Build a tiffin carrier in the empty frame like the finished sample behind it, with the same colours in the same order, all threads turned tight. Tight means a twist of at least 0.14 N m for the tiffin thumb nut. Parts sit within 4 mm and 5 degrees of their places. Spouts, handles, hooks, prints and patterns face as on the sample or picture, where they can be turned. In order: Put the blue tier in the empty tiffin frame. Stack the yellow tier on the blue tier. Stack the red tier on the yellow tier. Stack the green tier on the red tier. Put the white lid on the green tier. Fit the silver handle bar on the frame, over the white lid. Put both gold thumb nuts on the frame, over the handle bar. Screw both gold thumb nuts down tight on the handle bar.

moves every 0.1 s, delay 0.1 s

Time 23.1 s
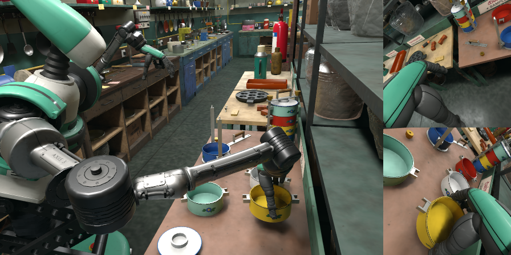C522 R545600394512599499513500599096t517489623i521605624m503602625r487598622l472598606e462558339 L462555539501600500401501488096t515512623i523394624m506394625r490460566l478461560e379561566

R495446515500518500500
R493449523500518500500
R491453529500518500500
R489457536500518500500t497533502i500479504m501482500r501496500e505480506
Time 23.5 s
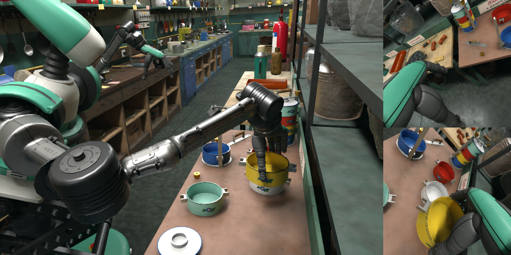C522 R542580403511599495538500593096t517489623i521606624m503603625r487599622l472598606e462551338 L462555539501600500401501488096t515512623i523394624m506394625r490460566l478461560e379561566

R487463540500518500500e507479510
R485469545500518500500e510481515
R484474548500517500500t496532502e513483520
R484479550500517500500e515483525
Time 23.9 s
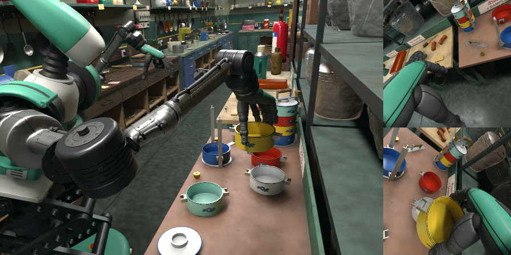C522 R536567420510599492559500581096t516489623i521605624m504603625r488599622l472598606e466543343 L462555539501600500401501488096t515512623i523394624m506394625r490460566l478461560e379561566

R484480551500518500500
R483480551500518500500
R483481551500518500500
R483482551501518500500e512477544
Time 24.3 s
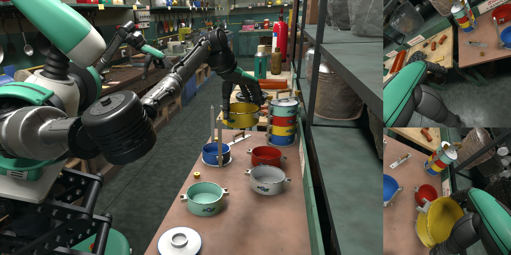C522 R530559441507599490577501563096t515489623i522605624m504603625r488599622l472598606e472536357 L462555539501600500401501488096t515512623i523394624m506394625r490460566l478461560e379561566

R483483551501518500500
R483487552500518500500t498531502m501481500r500494501
R483493552500518500500
R484506550500518499500
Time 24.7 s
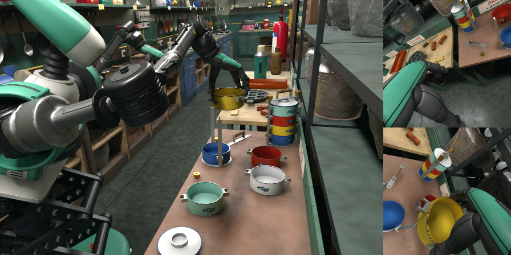C522 R523554462504599489591501542096t515489623i522605624m504603625r488599622l472598606e475528378 L462555539501600500401501488096t515512623i523394624m506394625r490460566l478461560e379561566

R485518545500517499500e499497548
R488531533500516500500e499504538
R493536520500515500500e500510526
R497532509500511500500e501511515
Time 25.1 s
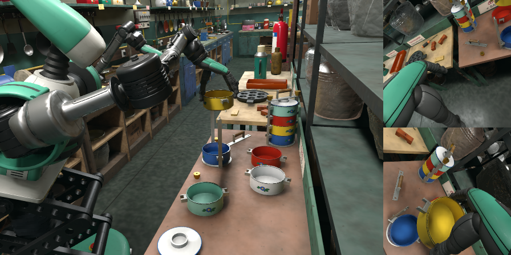C522 R519565476501599488598501519096t515489623i522605624m504603625r488599622l472598606e476529394 L462555539501600500401501488096t515512623i523394624m506394625r490460566l478461560e379561566

R499523503500507500500e501508507
R499510500
Rt499530502i498479504
hold
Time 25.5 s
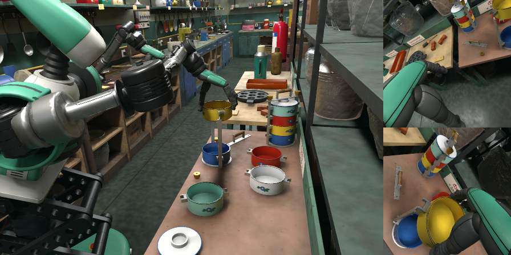C522 R519571477500599488599501513096t515489623i521605624m504603625r488599622l472598606e476531396 L462555539501600500401501488096t515512623i523394624m506394625r490460566l478461560e379561566

R500499500
hold
R498501500500501500500
R496502499
R495503499500501501500
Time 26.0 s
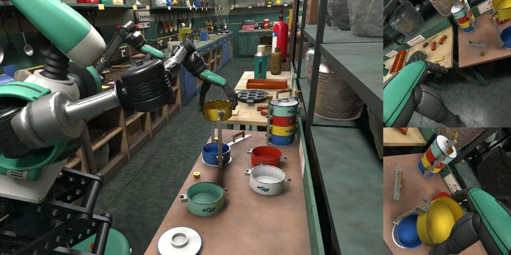C522 R518572477500599488599501512096t515489623i521605624m504603625r488599622l472598606e476532396 L462555539501600500401501488096t515512623i523394624m506394625r490460566l478461560e379561566

R497504499
R499505500t498529502
R500505500
R500505500
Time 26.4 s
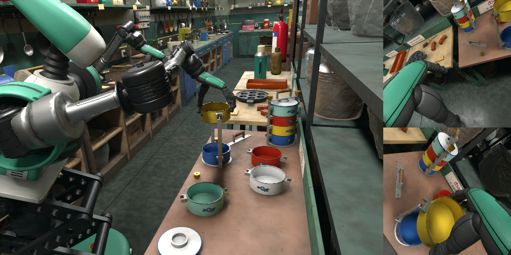C522 R517574477499599488599502512096t515489623i521605624m504603625r488599622l472598606e476533396 L462555539501600500401501488096t515512623i523394624m506394625r490460566l478461560e379561566

R499506500
R499505500
hold
hold
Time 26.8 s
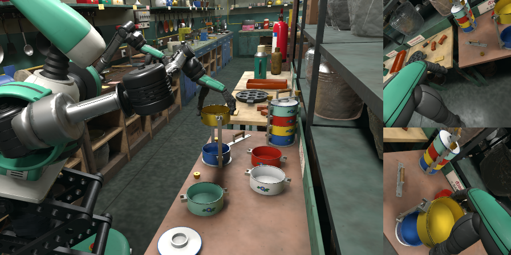C522 R517576477499599488599502512096t515489623i521605624m504603625r488599622l472598606e476534396 L462555539501600500401501488096t515512623i523394624m506394625r490460566l478461560e379561566

Rt497528502i499478504
hold
R500504499
R500512499
R500523500
R499531500e502511498
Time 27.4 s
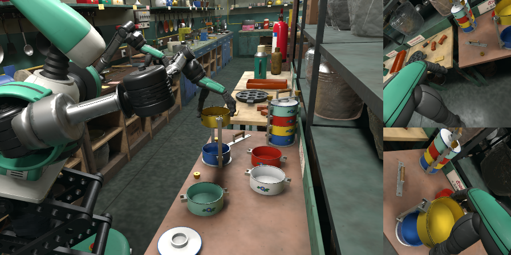C522 R517579477499599488599502512096t515489623i521605624m504603625r488599622l472598606e477536395 L462555539501600500401501488096t515512623i523394624m506394625r490460566l478461560e379561566

R499537500
R499538499
R499536500
R499528500
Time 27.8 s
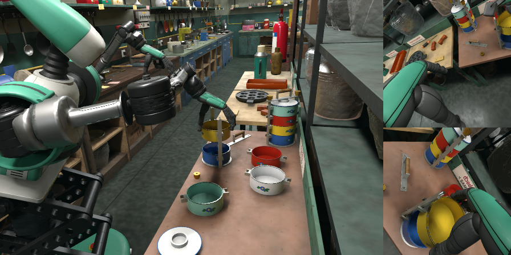C522 R517594477499599488599502512096t515489623i521605624m504603625r488599622l472598606e478542395 L462555539501600500401501488096t515512623i523394624m506394625r490460566l478461560e379561566

R500520500
R499515500
R500509500
Re500499500
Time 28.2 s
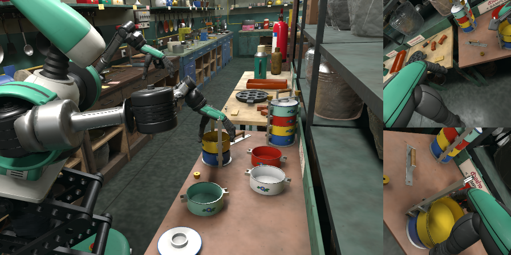C522 R517603477499599488599502512096t515489623i521605624m504603625r488599622l472598606e478546395 L462555539501600500401501488096t515512623i523394624m506394625r490460566l478461560e379561566

hold
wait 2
Rt498514502i500489503m500490501r500497501
Rt499500500i500500501m500499500r500500501l500501500
Rt500499500i500501500m500501500r500501500
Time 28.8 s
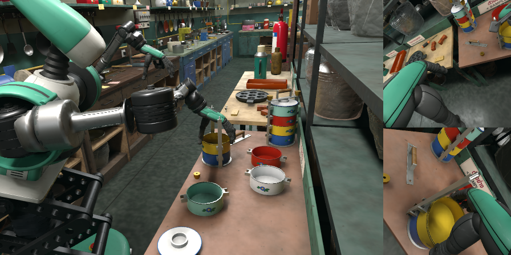C522 R517603477499599488599502512096t515489623i521606624m504603625r487599622l472598606e478545395 L462555539501600500401501488096t515512623i523394624m506394625r490460566l478461560e379561566

Rt500498500i500499500m500501500r500501500l500501499
Ri500498499m500502500r500502499l500502499
Rt500502501i500502498m500503500r500503500l500503499
Rt500497498i500510493m500509497r500512496l500509495
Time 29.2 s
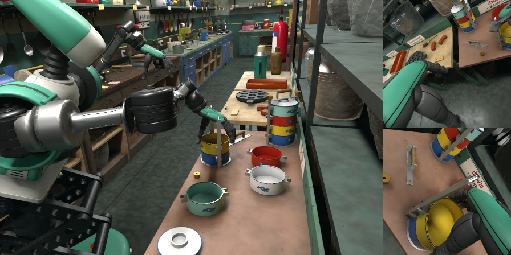C522 R517603477499599488599502512096t515484622i521608623m504605625r487601622l472600605e478545395 L462555539501600500401501488096t515512623i523394624m506394625r490460566l478461560e379561566

Rt500488493i500517488m500513493r500516493l500514491
Rt501488492i500512492r500514493
Rt500495496i500504497
Rt499499499i500498502l500504496
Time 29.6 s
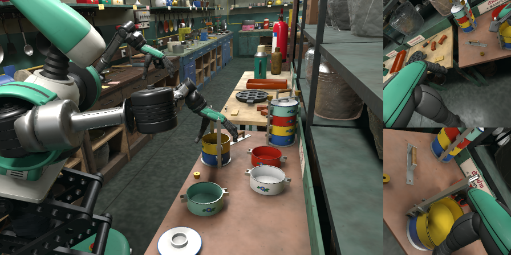C522 R517603477499599488599502512096t515473615i521623613m504618619r487617615l472612597e478545395 L462555539501600500401501488096t515512623i523394624m506394625r490460566l478461560e379561566

Rt498502500i500496503
Rt500502500i500496503
hold
Ri500499501l499503497
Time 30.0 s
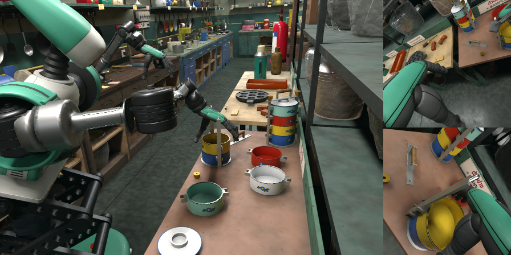C522 R517603477499599488599502512096t514475616i521618616m504619618r487618614l473612596e478545395 L462555539501600500401501488096t515512623i523394624m506394625r490460566l478461560e379561566

hold
R499498500
R500497500
R500491500
R500482499
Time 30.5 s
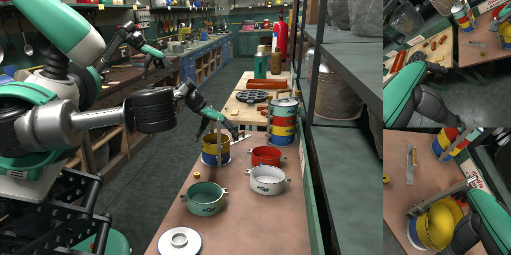C522 R517602477499599488599502512096t515476616i521618617m504619618r487618614l473613596e478545395 L462555539501600500401501488096t515512623i523394624m506394625r490460566l478461560e379561566

R500469499
R500457500e498480500
R505452503500498500500e496476501
R512455508500494500500
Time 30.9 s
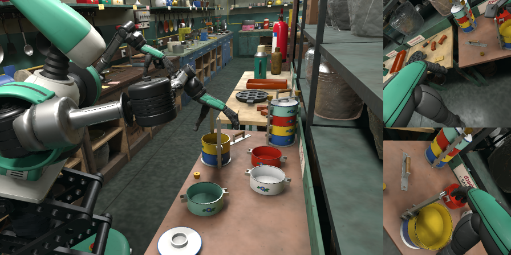C522 R518586477500599488599502513096t515476616i521618617m504619618r487618614l473613596e477538395 L462555539501600500401501488096t515512623i523394624m506394625r490460566l478461560e379561566

R523471514500491500500
R534495521500489499500
R542515521500488499500
R545525517500487499500
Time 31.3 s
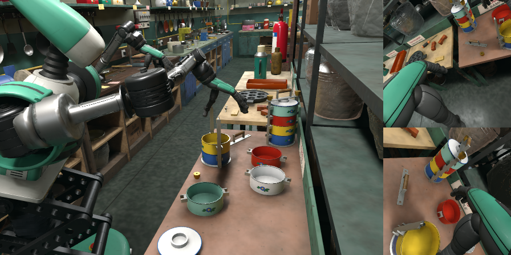C522 R530582484501599488596502527096t515476616i521618617m504619618r487618614l472613596e476538403 L462555539501600500401501488096t515512623i523394624m506394625r490460566l478461560e379561566

R544528507501487499500
R542529495501487498500
R539529482501487498500
R535529470501488499500e507516481
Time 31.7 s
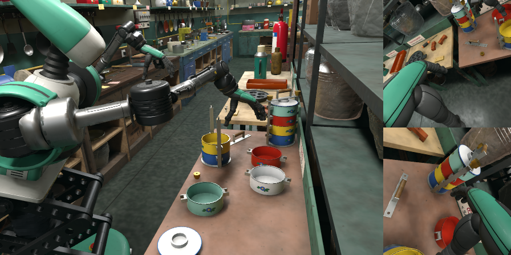C522 R548593483504599488590501544096t515476616i521618617m504619618r487618614l472613596e476547407 L462555539501600500401501488096t515512623i523394624m506394625r490460566l478461560e379561566

R531528463501488499500e508514472
R526526460501488499500
R519524467501489499500
R513521477500492499500
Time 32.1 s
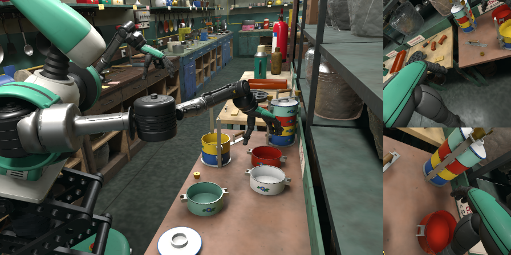C522 R558603468507599490581500558096t515476616i521618617m504619618r487618614l472613596e478553396 L462555539501600500401501488096t515512623i523394624m506394625r490460566l478461560e379561566

R506515488500495500500
R502507496
hold
hold
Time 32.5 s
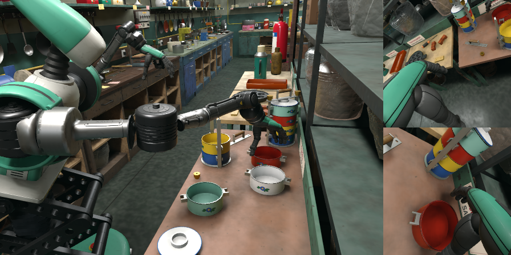C522 R560607465508599491578500562096t515476616i521618617m504619618r487618614l472613596e478555394 L462555539501600500401501488096t515512623i523394624m506394625r490460566l478461560e379561566

hold
R501509499t500505503i500496503m500495503r500496503l500488508
R501517499
R501518499i500495503m500495503r500495503
R500511500i500494503m500495503r500495503l499497502
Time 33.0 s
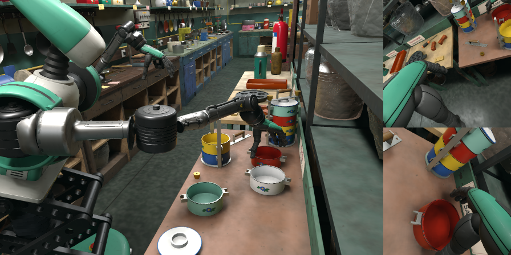C522 R560612465507599491579500562096t515480618i521615619m504614621r487615617l473600605e478558395 L462555539501600500401501488096t515512623i523394624m506394625r490460566l478461560e379561566

R500505500t500501501i500495503m500495503r500495503l499496502
Rt500502501i500496503m500495503r500496503l499495502
Rt500504502i500496502m500495502r500495502l500496502
Rt500505503i500494503m500495502r500494502
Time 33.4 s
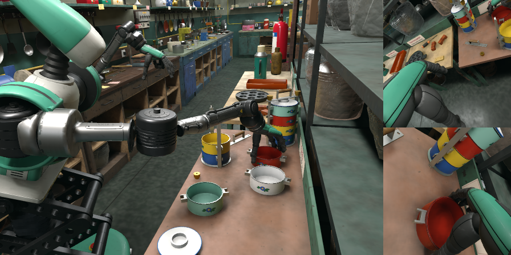C522 R561614465508599491579500562096t515482620i521610623m504609624r487610620l472594607e478559396 L462555539501600500401501488096t515512623i523394624m506394625r490460566l478461560e379561566

Ri500498501m500495501r500494501l500495502
Ri500501500m500495501r500495500l500496501
Rt501500500m500496500r500495500l500496501
Rm500496499r500495500l500496500
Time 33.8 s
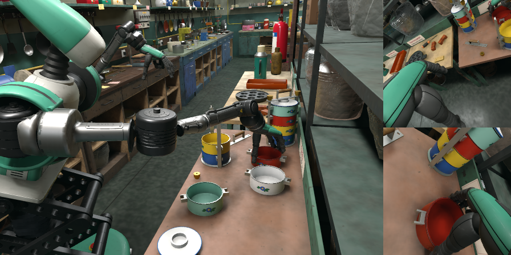C522 R561614465508599491579500562096t515483621i521609623m504603626r488602622l472589609e478558396 L462555539501600500401501488096t515512623i523394624m506394625r490460566l478461560e379561566

Rt500511504i500494503m500499500r500498500l499512495
Rt500527506i500486504m500496500
Rt500541506i499481505m500492501r500501500
Rt501543505i499480505m500488501
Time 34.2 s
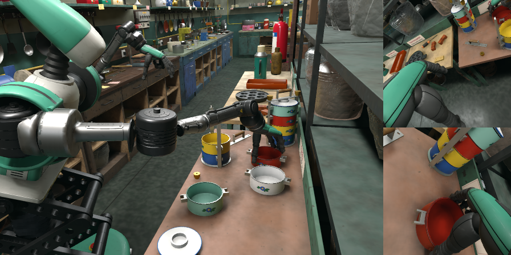C522 R560614465507599491579500562096t514486622i521606624m504603625r488599622l473594607e478558396 L462555539501600500401501488096t515512623i523394624m506394625r490460566l478461560e379561566

hold
Rt502540504i499477505
R500499500
R500490500500502499500
R500476501501505499500
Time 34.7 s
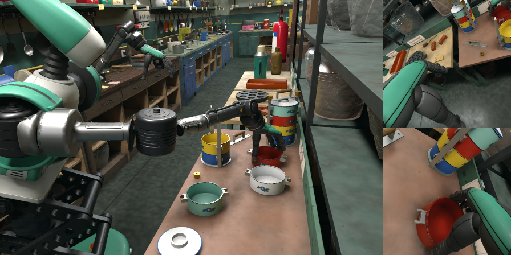C522 R560613465507599490579500561096t514488623i521606624m504603626r488600622l472596607e478558395 L462555539501600500401501488096t515512623i523394624m506394625r490460566l478461560e379561566

R496459502501510499500e503477497
R492448502500515500500e501470498
R486444503500517500500m501486501r500499500e501468500
R481446505500517500500e499470501
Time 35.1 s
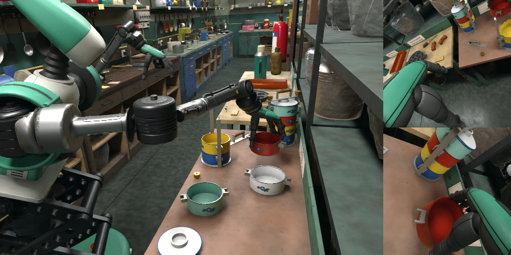C522 R557594466506599490589499546096t515488623i521606624m504603626r488600622l472596606e478548394 L462555539501600500401501488096t515512623i523394624m506394625r490460566l478461560e379561566

R477448506500516500500e498469503
R472450508500516501500t501539504r500494501e496472506
R467453509500517501500e495474508
R463455510499517500500e493474510
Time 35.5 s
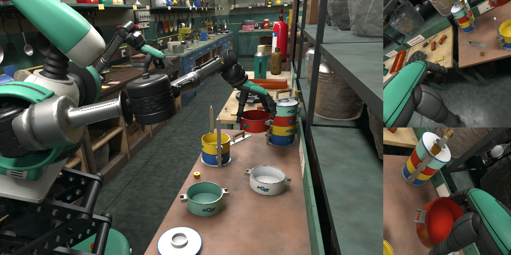C522 R546574469503599489597499524096t515488623i522606624m504603626r487599622l472596606e477536395 L462555539501600500401501488096t515512623i523394624m506394625r490460566l478461560e379561566

R460459510499517500500r500497500e492475512
R458462511500517501500e491476516
R454473512500517501500e491481516
R452487513500516501500r501499500e493489515
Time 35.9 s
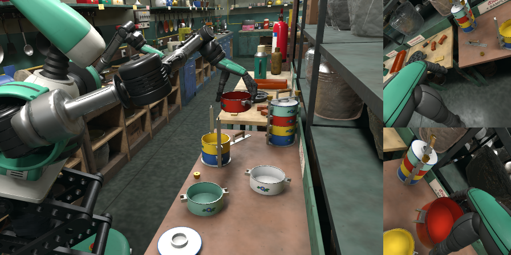C522 R530560473501599489600499500096t515488623i522606624m504603626r487599621l472596606e474527400 L462555539501600500401501488096t515512623i523394624m506394625r490460566l478461560e379561566

R461511511499515501500e496500514
R476530506499514501500e500510512
R489532503499510501500e501512507
R496524501500507501500t500538504i498480505r500497501e501509505
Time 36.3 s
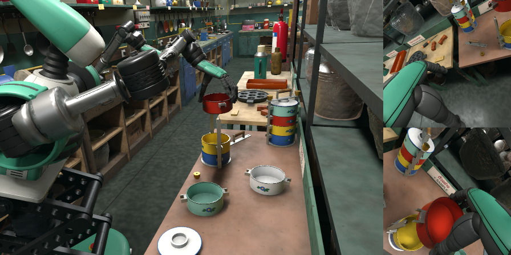C522 R519568477498599488598500481096t515488623i522606624m504603626r488599621l472596606e473529404 L462555539501600500401501488096t515512623i523394624m506394625r490460566l478461560e379561566

R498511500e501505503
R499504500
Ri499477505r501496501
hold
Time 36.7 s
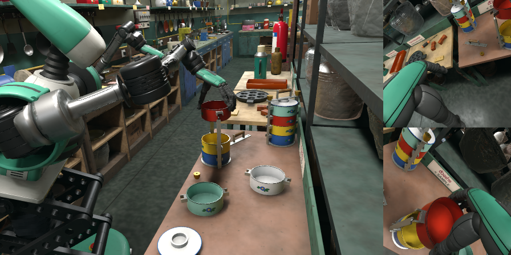C522 R518571477497599489598500478096t515488623i521607624m504603626r487599622l472597606e474530405 L462555539501600500401501488096t515512623i523394624m506394625r490460566l478461560e379561566

R499499500
R497501500
R496503500499499501500
R497504499
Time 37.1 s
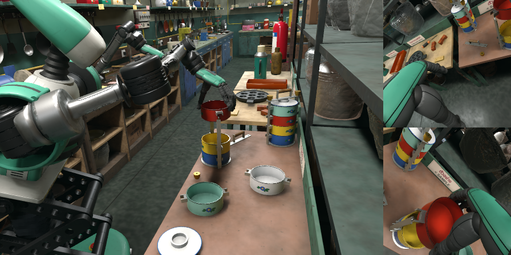C522 R517572477497599488598500478096t515488623i521606624m504603626r488599622l472597606e474530405 L462555539501600500401501488096t515512623i523394624m506394625r490460566l478461560e379561566

R498504500500500501500
R499505500
R500506500
R500506500
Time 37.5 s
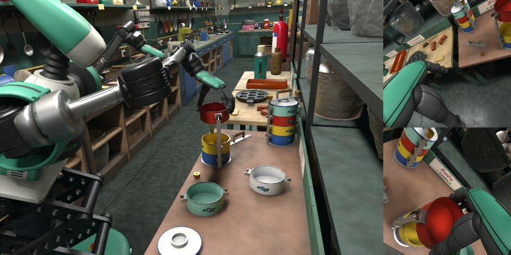C522 R517574477496599488598501478096t515488623i521606624m504603626r488599622l472597606e474531405 L462555539501600500401501488096t515512623i523394624m506394625r490460566l478461560e379561566

R500505500
hold
hold
hold
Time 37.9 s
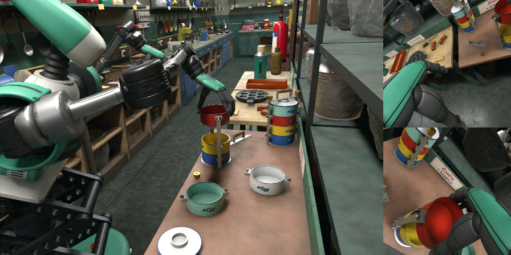C522 R517575477496599488598501478096t515488623i521606624m504603626r488599622l472597606e474532405 L462555539501600500401501488096t515512623i523394624m506394625r490460566l478461560e379561566

R499507499
R499516499t500537504i498480505
R500526499
R500530500e502511498
R499528500
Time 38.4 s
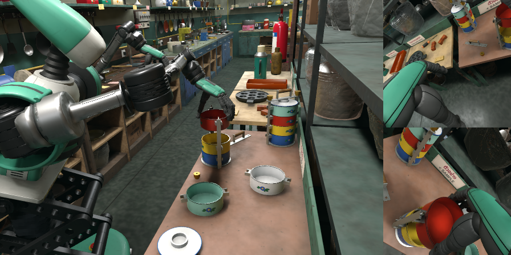C522 R517583477496599488598501478096t515488623i521607624m504603626r488599622l472597606e475536404 L462555539501600500401501488096t515512623i523394624m506394625r490460566l478461560e379561566

R499522500
R499516500
R500512500
R500506500
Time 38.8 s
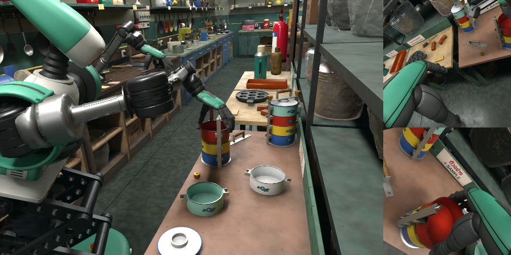C522 R517592477496599488598501478096t515488623i521607624m504603626r488599622l472598606e476540404 L462555539501600500401501488096t515512623i523394624m506394625r490460566l478461560e379561566

hold
hold
Rt500527504i499484504m500490500r500497500
Rt500509503i500495502m500496501r500499500l500501500
Rt500499500i500501500m500501500r500501500
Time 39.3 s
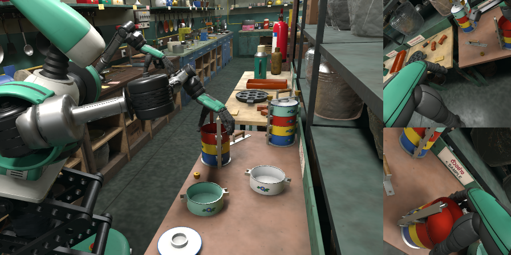C522 R517593477496599488598501478096t515486622i521607624m504603626r487599622l472598606e476540404 L462555539501600500401501488096t515512623i523394624m506394625r490460566l478461560e379561566

Ri500502499m500502500r500502500
Rt500501500i500502499m500502500r500503500l500502499
Rt500499499i500502498m500503499r500503500
Rt500496497i500506496m500508496r500508499l500505497
